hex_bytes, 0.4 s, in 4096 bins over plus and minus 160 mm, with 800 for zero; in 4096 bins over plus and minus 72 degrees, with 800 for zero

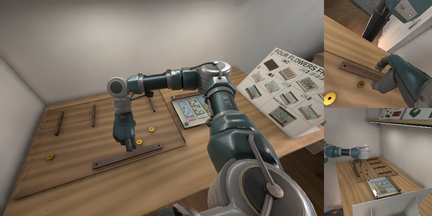R -119 472 265, 1 100 0, 13 0 -99, 39, tips 15 20 124, 23 74 125, 7 74 125, -10 40 66, -22 39 59. Base. Head -38 46. Camera 558, 0 72 69, 100 0 0

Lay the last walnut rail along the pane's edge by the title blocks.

7198BE9868027F7718971800800800800800800800800800800800800800800800800800800800800
